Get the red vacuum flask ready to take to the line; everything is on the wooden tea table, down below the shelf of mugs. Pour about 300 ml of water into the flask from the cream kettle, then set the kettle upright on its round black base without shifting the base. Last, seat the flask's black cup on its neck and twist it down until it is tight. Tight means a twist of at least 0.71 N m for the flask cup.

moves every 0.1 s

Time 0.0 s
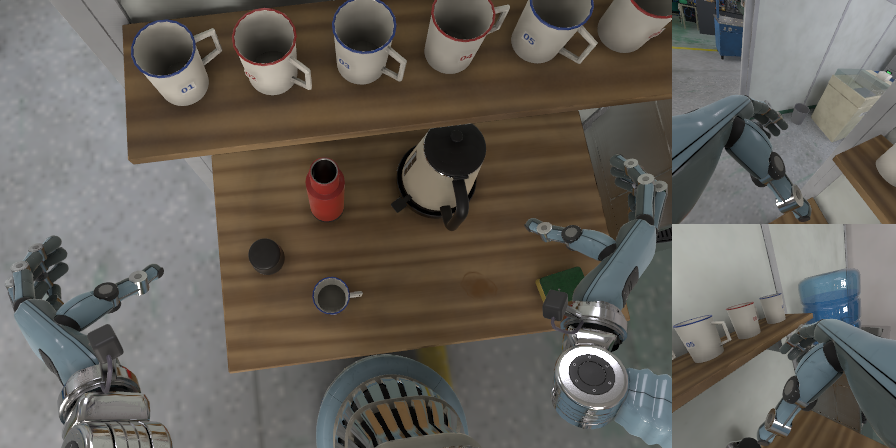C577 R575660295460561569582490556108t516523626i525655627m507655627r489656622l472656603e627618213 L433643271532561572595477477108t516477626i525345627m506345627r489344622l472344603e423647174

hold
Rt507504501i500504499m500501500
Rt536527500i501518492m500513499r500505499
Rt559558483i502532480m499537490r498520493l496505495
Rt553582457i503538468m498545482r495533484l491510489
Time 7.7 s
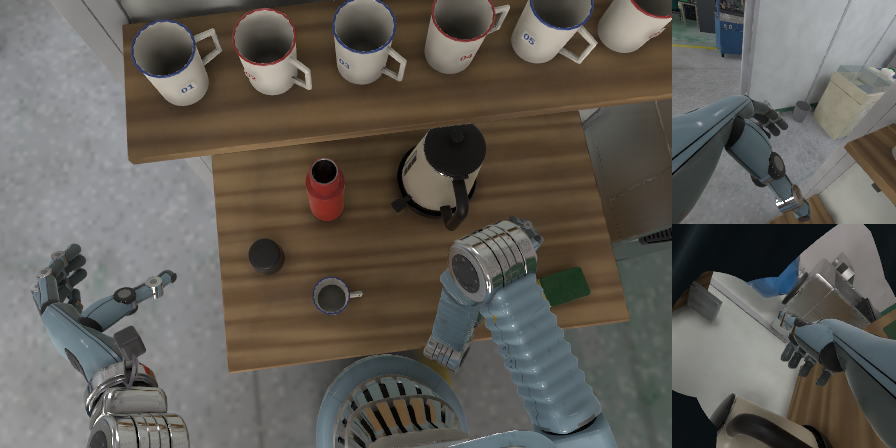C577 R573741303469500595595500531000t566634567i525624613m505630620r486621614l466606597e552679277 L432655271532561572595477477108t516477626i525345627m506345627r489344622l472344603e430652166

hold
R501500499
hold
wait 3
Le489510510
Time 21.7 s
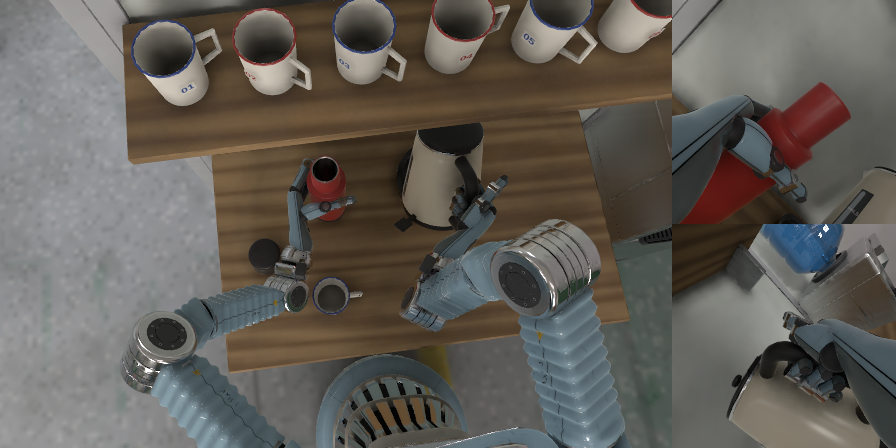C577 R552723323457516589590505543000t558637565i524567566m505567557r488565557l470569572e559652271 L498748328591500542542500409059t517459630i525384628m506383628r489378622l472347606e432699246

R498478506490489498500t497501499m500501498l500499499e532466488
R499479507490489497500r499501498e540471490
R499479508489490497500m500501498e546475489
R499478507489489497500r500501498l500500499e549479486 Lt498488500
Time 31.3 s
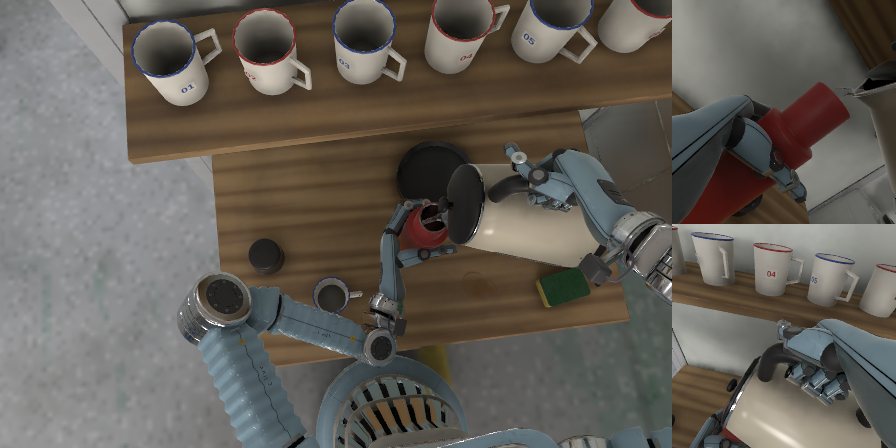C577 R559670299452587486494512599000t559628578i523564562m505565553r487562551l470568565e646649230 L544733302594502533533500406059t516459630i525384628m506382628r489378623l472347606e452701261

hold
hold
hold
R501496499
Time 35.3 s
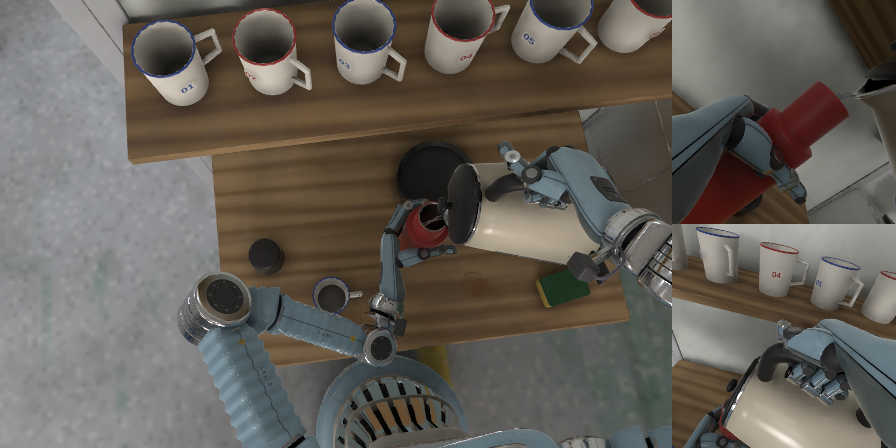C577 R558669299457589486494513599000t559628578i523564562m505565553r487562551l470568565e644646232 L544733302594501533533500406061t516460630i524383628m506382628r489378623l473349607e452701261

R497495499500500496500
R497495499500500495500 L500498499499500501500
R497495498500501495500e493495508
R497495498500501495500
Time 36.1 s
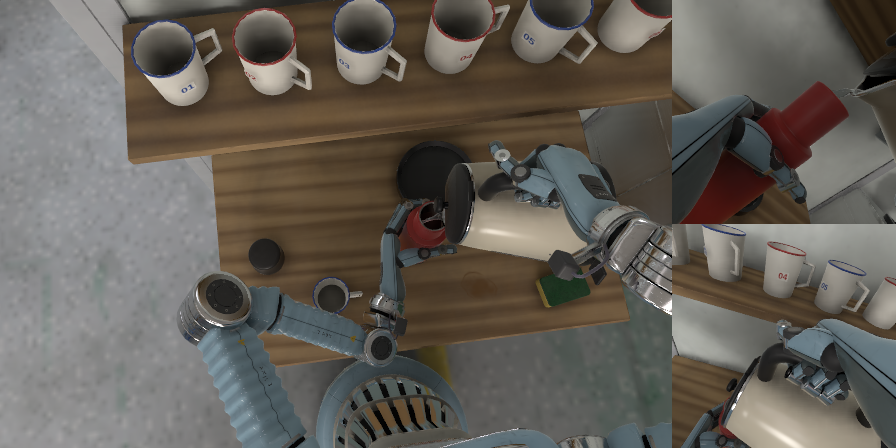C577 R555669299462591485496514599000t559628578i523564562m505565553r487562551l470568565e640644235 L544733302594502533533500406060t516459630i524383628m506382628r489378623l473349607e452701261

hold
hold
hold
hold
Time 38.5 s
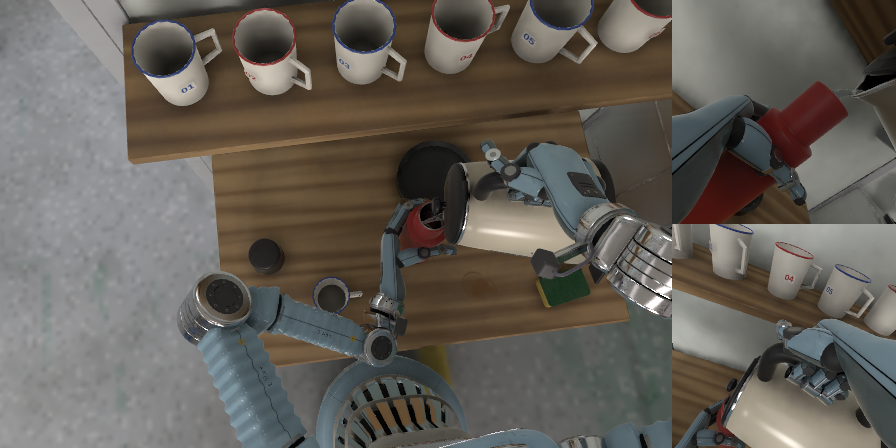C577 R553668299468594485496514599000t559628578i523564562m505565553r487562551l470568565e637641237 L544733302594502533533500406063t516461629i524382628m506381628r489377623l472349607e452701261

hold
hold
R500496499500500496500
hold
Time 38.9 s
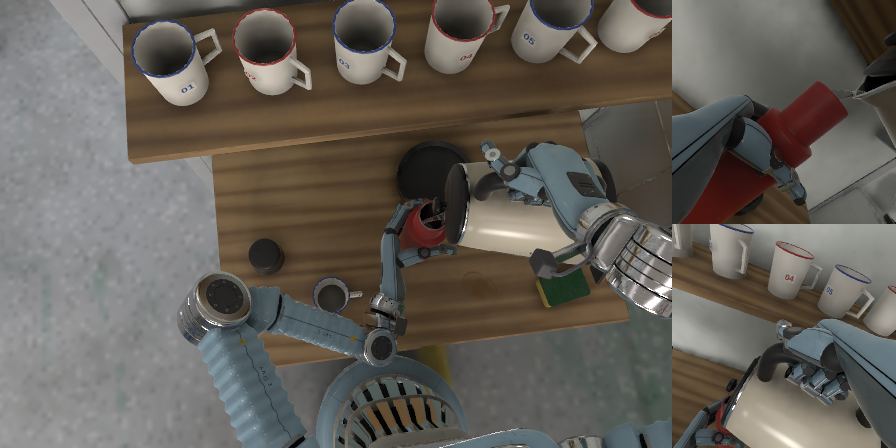C577 R553668299469594485497515599000t559628578i523564562m505565553r487562551l470568565e636640238 L544733302594502533533500406063t516461629i524382628m506381628r489377623l472349607e452701261

hold
hold
hold
hold
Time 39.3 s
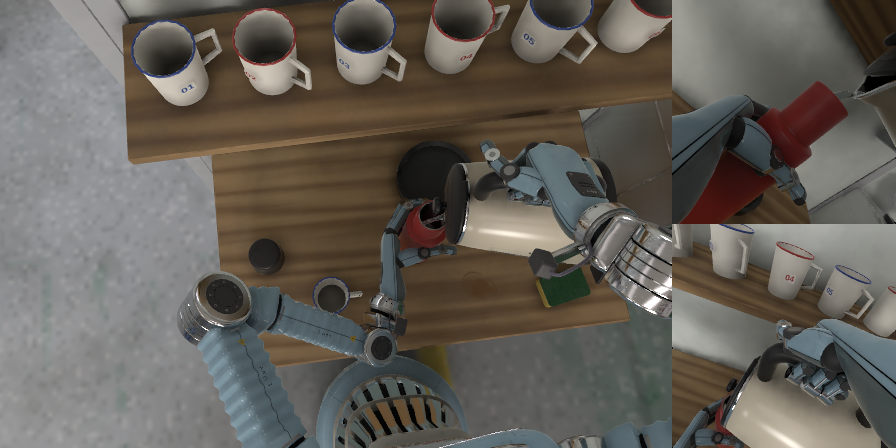C577 R553668299469594485497515599000t559628578i523564562m505565553r487562551l470568565e636640238 L544733302594502533533500406063t516461629i524382628m506381628r489377623l472349607e452701261

hold
hold
R502497499
R511500498501500504500
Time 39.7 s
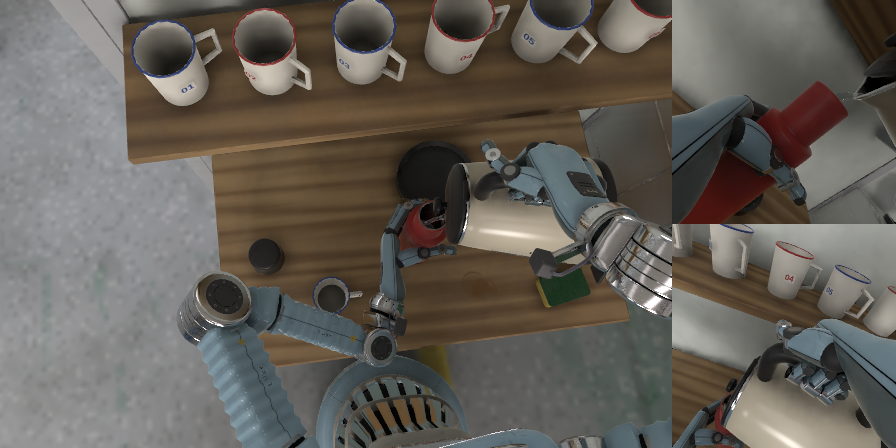C577 R554668299468594485496514599000t559628578i523564562m506565553r487562551l470568565e636640238 L544733302594502533533500406063t516461629i524382628m506381628r489377623l472349607e452701261

R520504497501500511500
R526506497501500514500
R526506498501500515500 Lt501487501r500504499
R525507497501500515500
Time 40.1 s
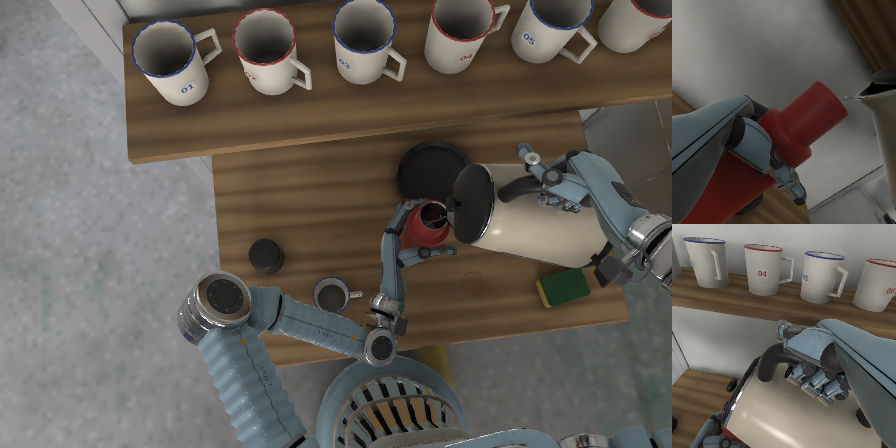C577 R563671299445583487493511599000t559628577i523564562m506565553r487562551l470568565e650654229 L544733302594502533533499406063t516461629i524382628m506381628r489377623l472349607e452701261

R526508497500500514500
R530508497500500514500
R533509497501500515500
R535510497501500515500e514538464
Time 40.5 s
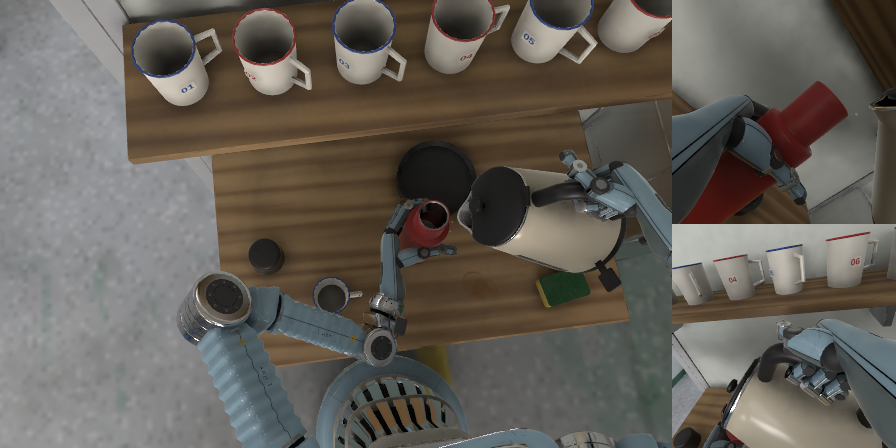C577 R576676298426566488491508599000t559628577i523564562m506565553r487562551l470568565e659670214 L544733302594502533533500406063t516461629i524382628m506381628r489377623l472349607e452701261

R533512500500501514500 L498498499
R520519513500507508500 L489497502
R506528527500515501500 L478496506
R494528535500518498500 L465494510
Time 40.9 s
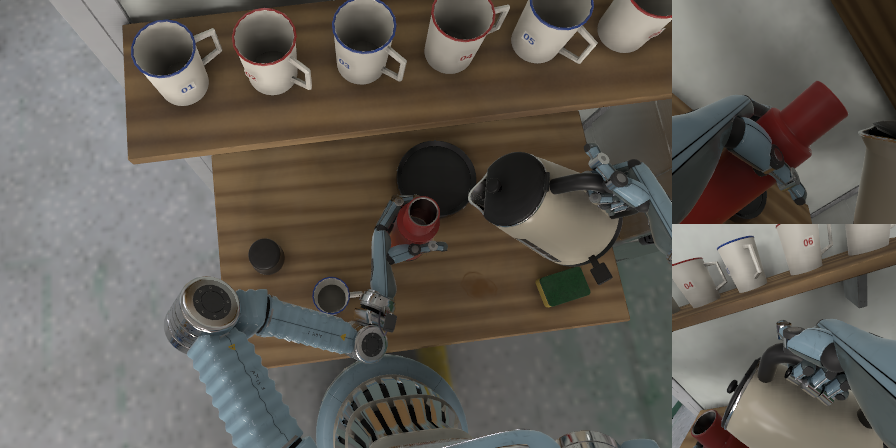C577 R583687307418557500504507600000t559628577i523564562m506565553r487562551l470568565e661677206 L538732304594502533533499406063t516461629i524382628m506381628r489377623l472349607e447698259

R489523537500518498500 L455492512e466475474
R484516537500518498500 L451491513e466474469
R480509536501519498500 L452491512e469476467
R477504533501519498500 L452491510e472479465
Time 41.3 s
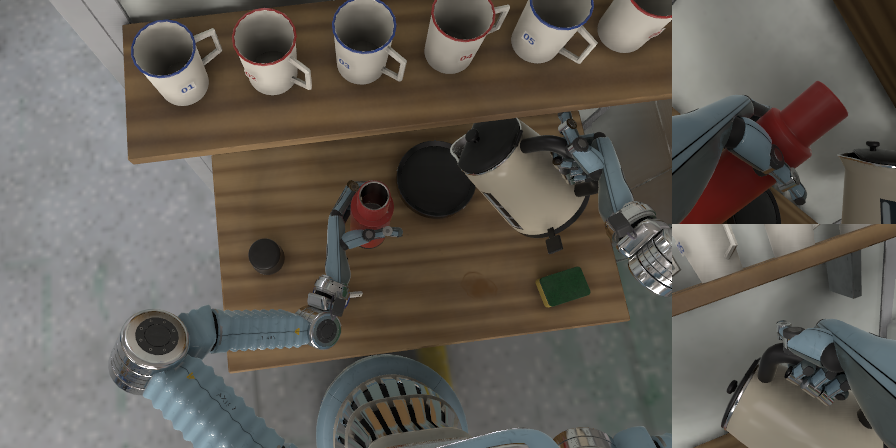C577 R577695325421558521530507595000t559628577i523564562m506565553r487562551l470568565e656666223 L517729310594502533533499406063t516461629i524382628m506381628r489377623l472349607e432688246

R476502528502519499500 L450492506e474482462
R476504520502519499500e469477550 L449493501500499500500e477485462
R477507512501519499500e465479547 L450493497500498500500
R480510504501519499500e462484545 L451494492500498501500
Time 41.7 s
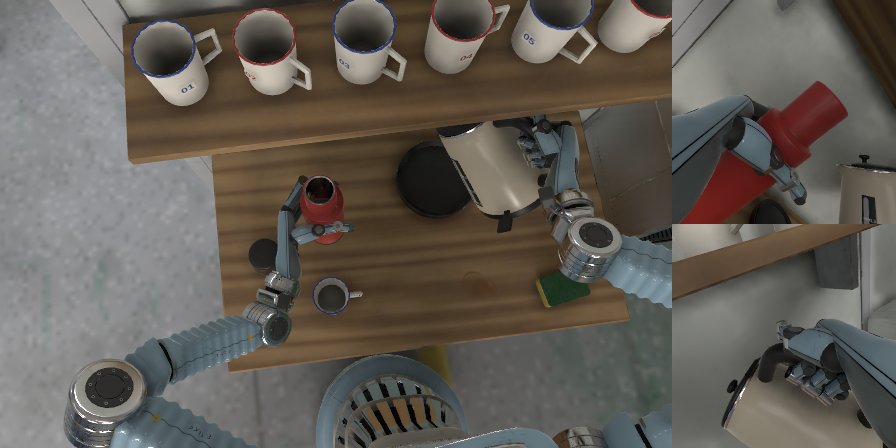C577 R568700334430557542555507583000t559628577i523564562m506565553r487562551l470568565e644657244 L494726310594502534534499406063t516461629i524382628m506381628r489377623l472349607e422681229

R482514498502519499500e462489542 L452496488500498501500
R485516493504517501500e462496538 L453497484501498501500
R488517490506515502500e466503534 L453497481500498501500
R491515489508513504500e468507530 L454497480500498500500
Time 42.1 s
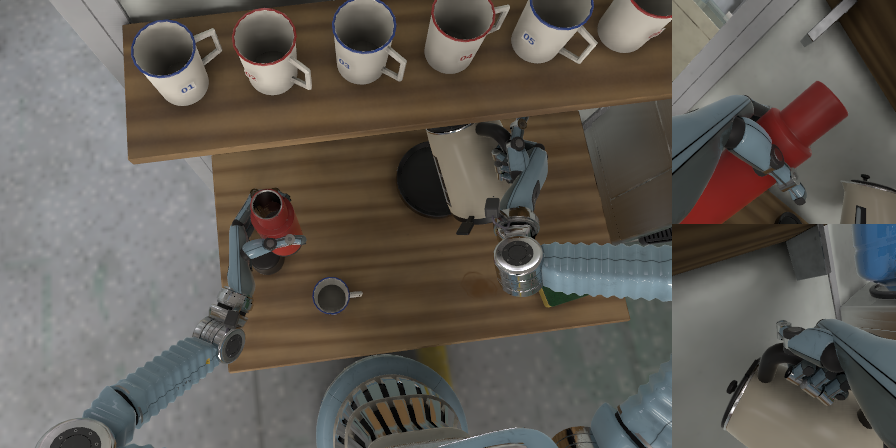C577 R562708332440552561573504568000t559628577i523564562m506565553r487562551l470568565e629656261 L473726304593502537537500407063t516461629i524382628m506381628r489377623l472349607e416678210

R493515488509512505500e469510528 L455497479500498500500
R494515489511510505500e469514526 L455498479500498501500
R494514489512509505500e467513524 L455497479501498501500
R494514488512509505500e463512523 L455497479500498500500
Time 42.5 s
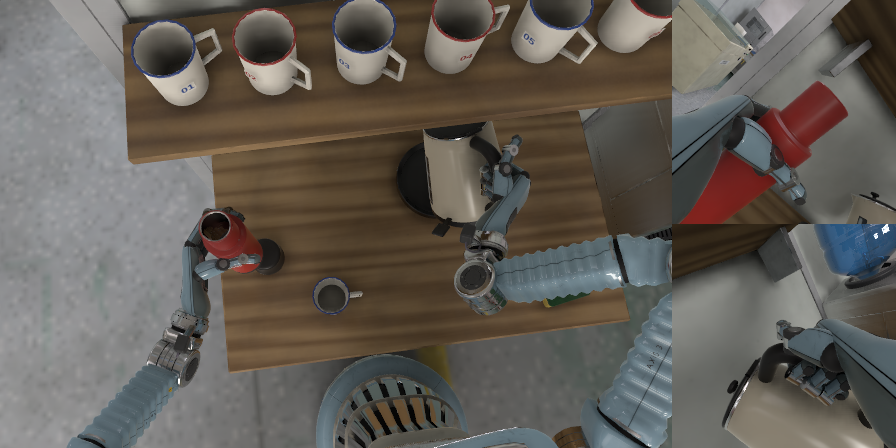C577 R561716329447537577582500557000t559628577i523564562m506565553r487562551l470568565e615662272 L453726295592502539539500408063t516461629i524382628m506381628r489377623l472349607e415675194

R494513488512509505500e461513521 L454497479500498500500
R494515487512509505500e456513519 L454497479500498501500
R494518487512509505500e435496513 L457498480500498501500
R495517487512509504500e416486504 L465497484501498500500
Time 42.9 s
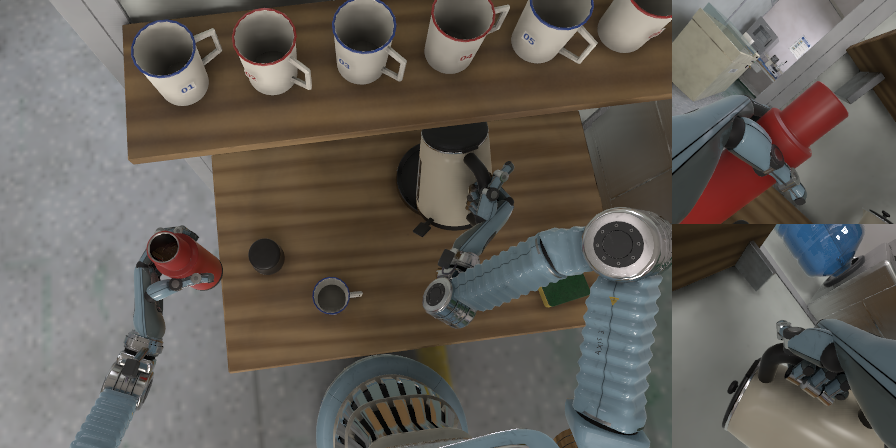C577 R559725324456518588589498545000t559628577i523564562m506565553r487562551l470568565e593666280 L434725286591503542542500409063t516461629i524382628m506381628r489377623l472349607e416673185

R496512488513509503500e419492497 L474498488
R497508491511508502500e440502495 L488497494
R499506493507506502500e462506495 L498498498
R500502495504504502500e482503497 L502497500
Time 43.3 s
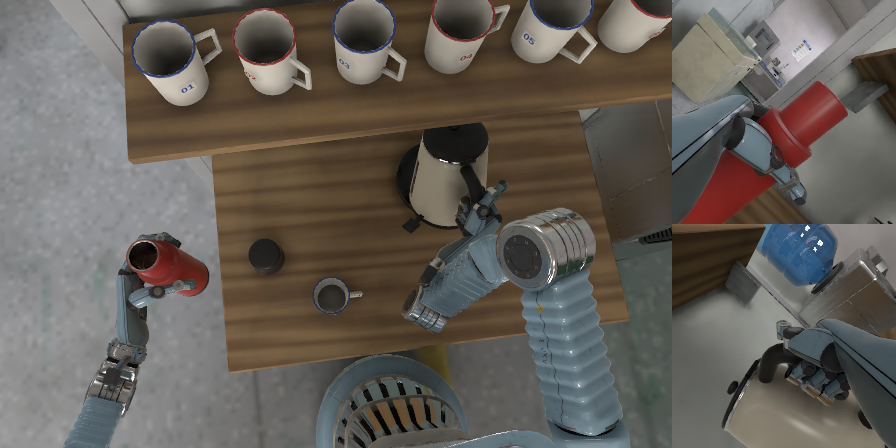C577 R558729321464505593593495536000t559628578i523564562m506565553r487562551l470568565e566667279 L428725284590502543543500410063t516461629i524382628m506381628r489377623l472349607e416672184

Re495500499
hold
R501497499
R501499499t504502497i500501502m500500504r500500503l500500501
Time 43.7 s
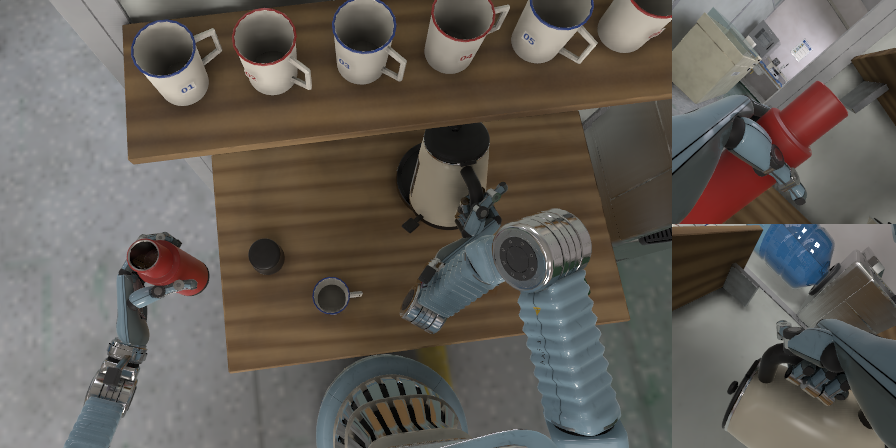C577 R558729321465505593593496535000t559628577i523564562m506565553r487562551l470568565e565667279 L428725284590502543543500410063t516461629i524382628m506381628r489377623l472349607e416672184

R500503500501501501500t507506490m500501503 L501499499
R500508500502502502500e494510501
R500515501503503501500t501504493i500501500m500501502r500501502e490517502
R499520502504504501500t495503497e487524502
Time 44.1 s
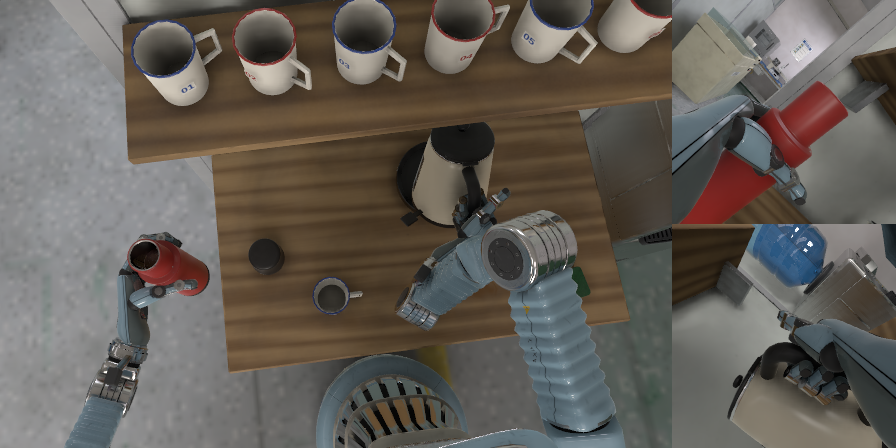C577 R558735322468502595595496532000t565634567i523565566m506565556r488562554l470568566e562672280 L428725284590502543543500410063t516461629i524382628m506381628r489377623l472349607e416673184

R499522503t496502499i500501500e486522500
R499520503502502500500t495502499i501500497m500501498r500501498l500500499e490519500
R500521503t495502498e492520500 L501498499
R500521504
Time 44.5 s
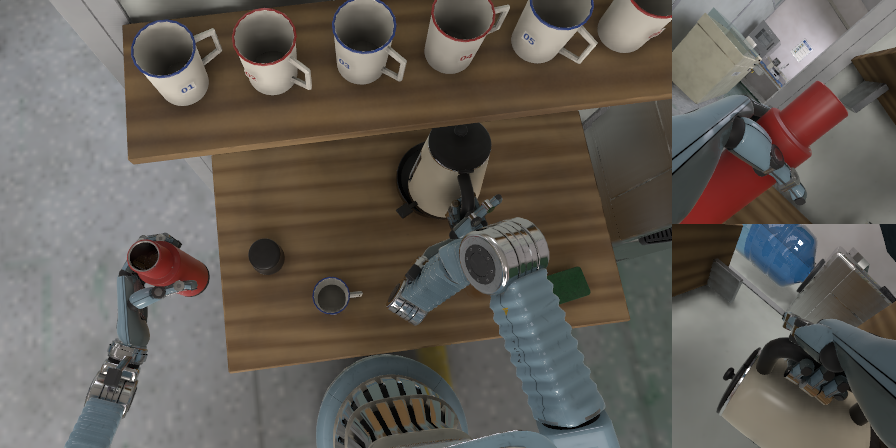C577 R557744324471498596596495529000t559637565i524564564m506564555r487562553l470568566e557682280 L428725284590502543543500410063t516461629i524382628m506381628r489377623l472349607e416673184

R500516504i500500498m500501498r500501498
R500514502t502499501i500500498
R501511501t505498502i500500498
R501510501t507497503i500500498m500502499
